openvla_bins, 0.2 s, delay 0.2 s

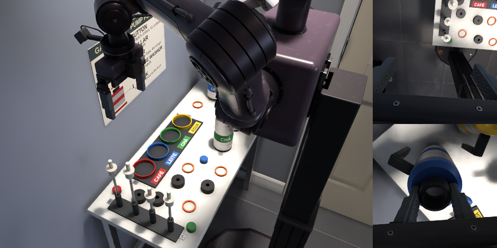R 156 -300 1681, 0 75 67, 55 55 -62, 41. L -139 -58 775, 0 74 67, 47 -59 66, 110. Base. Camera 1111, 0 -74 -67

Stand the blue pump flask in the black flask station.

111 140 103 128 122 121 72 128 128 128 128 128 128 255 128 128 128
